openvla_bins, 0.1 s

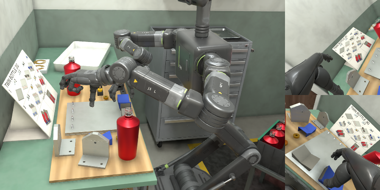R -97 11 1395, -3 90 44, -94 13 -31, 74, tips 15 2 124, 24 91 126, 7 91 125, -10 40 66, -22 39 59. L -227 -1 1006, -44 72 54, 84 55 -5, 96, tips 16 12 123, 24 -105 124, 6 -106 125, -10 -40 66, -21 -39 60. Base. Camera 762, 5 -89 -46

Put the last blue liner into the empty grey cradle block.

126 131 119 129 116 121 197 128 128 128 128 128 128 128 128 128 128 128 128 128 128 128 128 128 128 128 128 128 255 128 128 128 128 128 128 128 128 128 128 128 128 128 128 128 128 128 128
